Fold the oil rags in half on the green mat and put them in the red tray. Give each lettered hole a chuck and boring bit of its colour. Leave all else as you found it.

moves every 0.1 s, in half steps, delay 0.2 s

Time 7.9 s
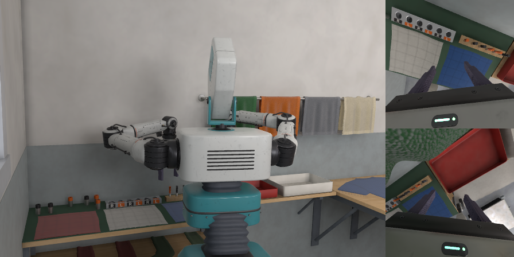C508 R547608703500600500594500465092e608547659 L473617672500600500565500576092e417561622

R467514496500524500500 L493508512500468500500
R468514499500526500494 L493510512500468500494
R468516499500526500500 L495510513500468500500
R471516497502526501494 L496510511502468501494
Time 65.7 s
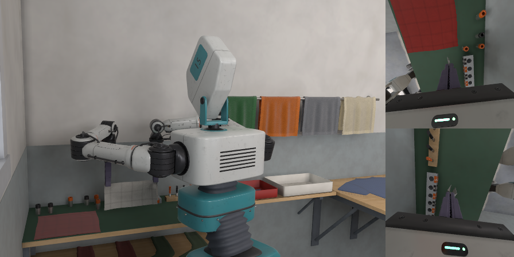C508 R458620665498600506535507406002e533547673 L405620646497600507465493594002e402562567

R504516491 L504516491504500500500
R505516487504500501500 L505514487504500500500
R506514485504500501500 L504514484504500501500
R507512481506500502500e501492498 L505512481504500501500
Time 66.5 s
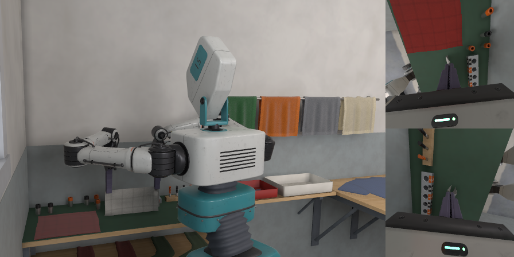C508 R460627659495599513535513407002e534546673 L408626640495599513466486593002e399565558

R509518478506500502500 L507520477506500502500
R509518478506500502500 L507520475506500502500
R509520478504500501500 L509520478506500502500
R509522478504500501500 L509522478506500500500
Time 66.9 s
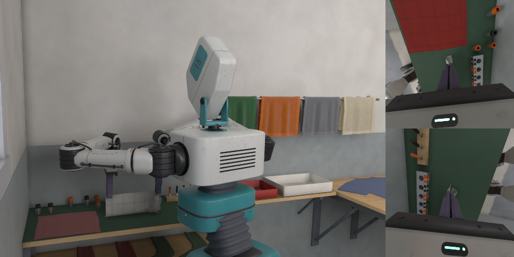C508 R462630654494598517535518408002e533546673 L410631635494598517466482592002e397567551

R509522478506500502500 L506522479
R508522479506500502500 L506522479504500501500
R508524479506500502500 L508524479506500502500
R508524479506500502500 L508524479506500502500
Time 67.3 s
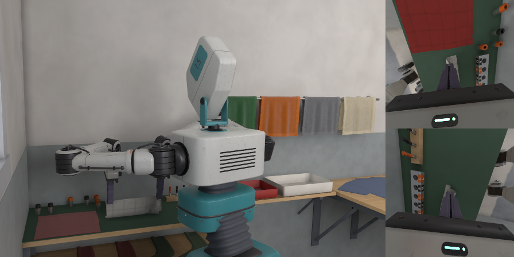C508 R464635650493598520534521409002e531547672 L411635630493598520466479592002e396569544

R507522481506500502500 L505524481506500502500
R506524483504500501500 L506522483506500502500
R506524483504500501500 L506524483504500501500
R506522485506500502500 L506522485506500502500
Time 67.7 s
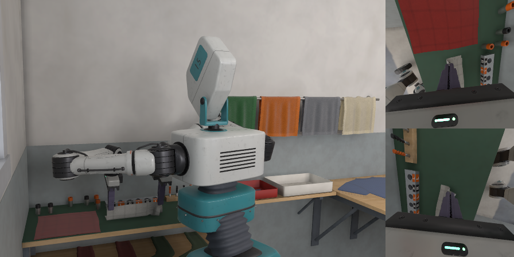C508 R465640645491597524534526410002e528548670 L413641625491597524466474591002e396572538

R506520485506500500500 L504522484506500502500
R505520487506500500500 L503520486506500502500
R504520489506500502500 L504518489506500502500
R504518489 L504518489e501496487
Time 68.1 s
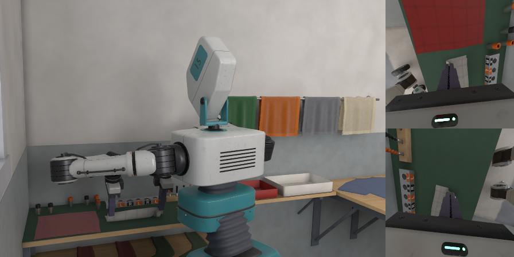C508 R467645642490596528534529411002e525550669 L414646622490595528467470589002e397573533

R504516489504500501500 L504516489504500501500e501498485
R504516491504500501500 L503514493504500501500
R503514493504500501500 L503514493504500501500
hold
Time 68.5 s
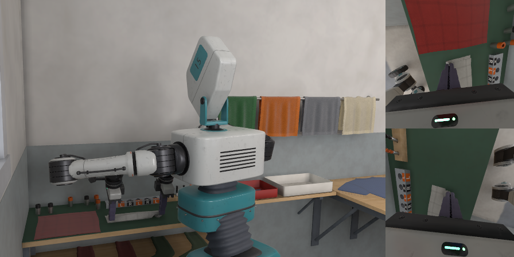C508 R468649639489595530533532411002e522551667 L415649620489594531467467589002e397574529

L501502498
hold
hold
R501496498500500500518 L499496497498500499518
R502492494498500499525 L500492496496500499526
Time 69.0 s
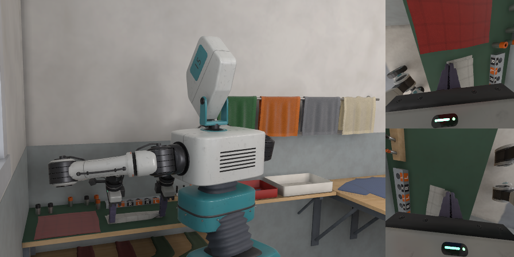C508 R468651638488594532533534412002e521552666 L416651619488594532467466588002e397575528

R504488489494500498500 L504488491494500498500
R505488487491500496527 L505488487491500496525
R505486487487500495500 L505486487489500496500
R504484489485502494500 L504484489486500497500
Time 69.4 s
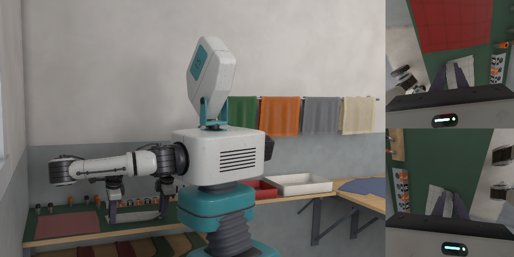C508 R469649637489595529534531411031e522552666 L416649617490595529467469589031e397574528

R504484491487500495500 L504484491484500496500
R502484494487500495500 L503484493485500494503
R502484494487500495500 L502484494489500496500
R501488496491500496503 L501488496491500496500
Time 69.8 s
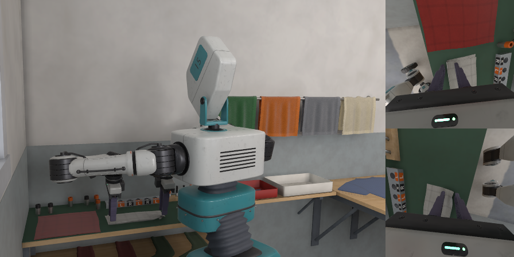C508 R469646635493598520534522409031e525551669 L417646615492598520466478592031e397572531

R499492497 L501492498
R500498500498500499500
hold
R500500500
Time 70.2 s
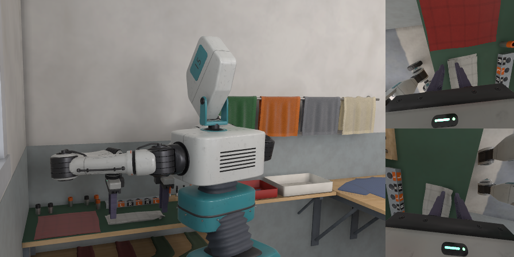C508 R470643634495599513535514407031e527551670 L417643614495599513466486593034e396571534

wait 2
R499506502498500499500 L499506502498498499500
R499514504 L500514506496498499500
R498518506496500499500 L502518507494500498500
R498520506494500498500 L502520507493500497500
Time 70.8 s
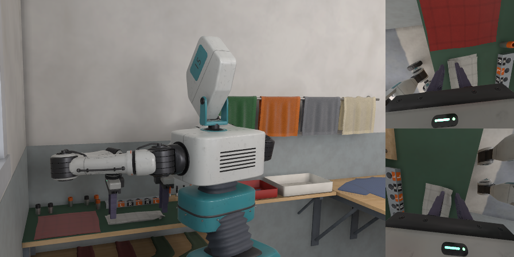C508 R470643634495599513535514407034e527552671 L417643614495599513466486593034e396571534

R499522504494500498500 L499520504
R499524502496500499500 L500522500496500499500
R500524500 L500522500
R500522500498500499500 L500522500498500499500
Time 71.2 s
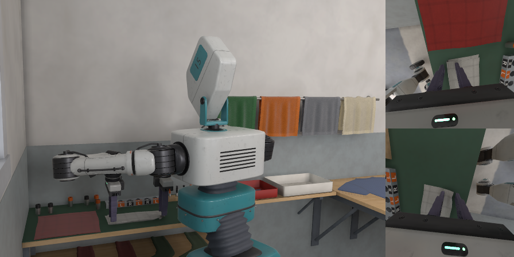C508 R469648635497600509535509407034e528555672 L417648616497600509465491593034e396573538

R500518500 L500520500
R500514500497500501500 L500516500
R500508500 L500508500
R500502500500500500500
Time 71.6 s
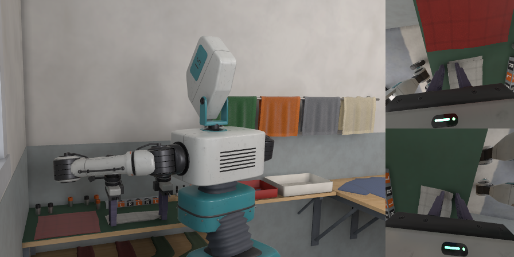C508 R469653635498600507535508407034e527558672 L417653615498600507464493593034e397575540

hold
R500502500
R500502500500500500495 L500504500500500500495
hold
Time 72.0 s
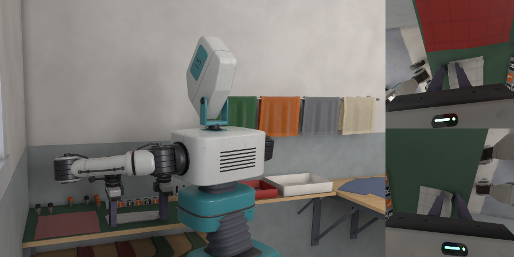C508 R469653635498600507535507407034e527559672 L417653615498600507465493593034e397575540

hold
L499502502500500500500
R500502500500500500495 L499502502500500500495
R499502502 L499502502
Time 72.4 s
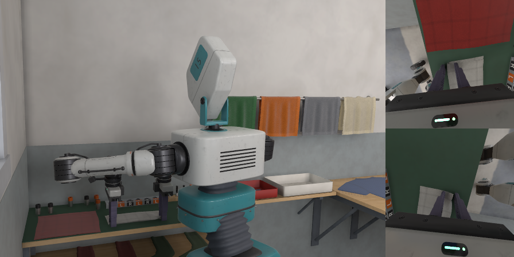C508 R469653635498600507535507407029e527559672 L417653615498600506465493593030e397575540

R499500504500500500494 L499502502500500500494
L499502504
R499500504500500500496 L499502504500500500495
R499500504 L499502504
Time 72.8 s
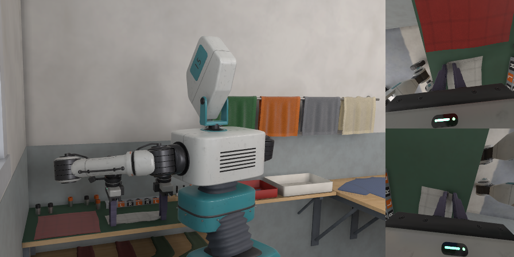C508 R469653635498600507535507407018e527559672 L417653616497600506465493593018e397575541

R499500504500500500495 L499502502500500500496
R499500504 L499502504
R499502504500500500497 L498504506500500500497
R499502504 L498502506
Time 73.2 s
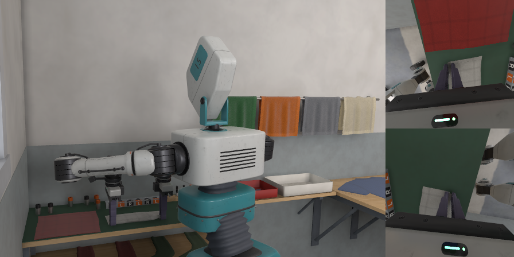C508 R469653636498600507535507407010e528559672 L417653616497600506465493593010e397575541

R498502506500500500495 L497506507
R498500506500500500495 L497506507
R499500504 L497506507
R499502504 L496506509
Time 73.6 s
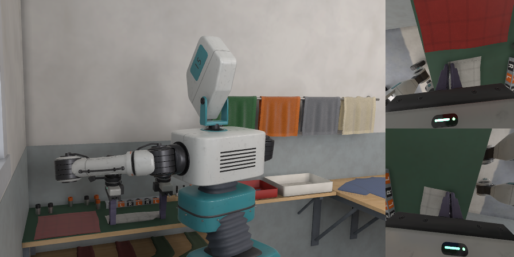C508 R469653637497600507535507407003e528559672 L417653617497600506465494593007e397575542

R499502504
hold
L498506506
hold
hold
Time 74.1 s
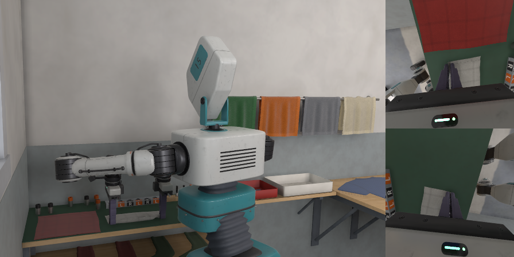C508 R468653637497600507535507407003e528559673 L416653617497600506465494593007e397575542

hold
hold
R497502503
hold
R499502502
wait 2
R499490504 L498494506
R498478506 L497482507
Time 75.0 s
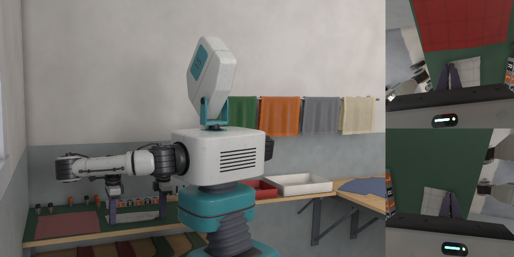C508 R468653638497600507535507407003e528560673 L416653617497600506465494593007e397575542

R498470506e504474500 L496474509502500501495
R499466504502500501500e501470496 L497466507
R498462506e504478500 L498460506e497478501
R497460507 L497460507
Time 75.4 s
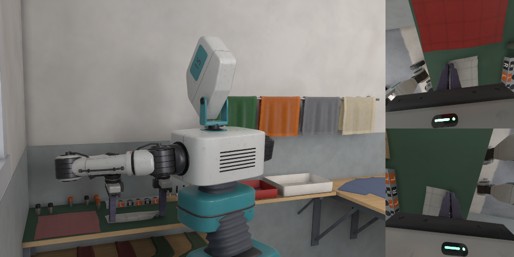C508 R468650638497600507535507407003e529556673 L416650619497600506465493593004e397574543

R498458510 L496458509
R498456510503500499500 L496456511502500501500
R498454510504500500500 L498454510
R500452511 L499450513504500501500
